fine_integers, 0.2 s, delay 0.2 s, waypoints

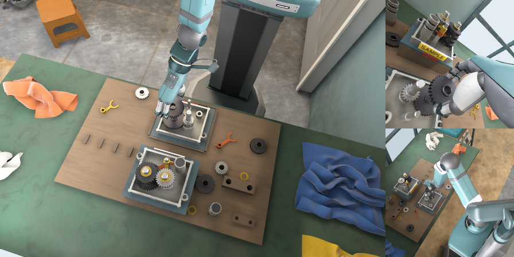R 523 -105 155, 0 0 -100, 97 -26 0, 61, tips 15 8 125, 24 84 126, 6 84 125. Base. Camera 864 81 858, -38 -13 -92, -38 93 3
52320,-10538,15476,-24891,-19102,-31,6085,1514,802,12457,2390,8392,12578,601,8381,12536,0,0,0

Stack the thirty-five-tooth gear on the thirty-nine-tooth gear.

52251,-10516,12648,-24888,-19114,-61,4663,1605,2649,12328,2289,7415,12532,603,7507,12402,1,-1,-3
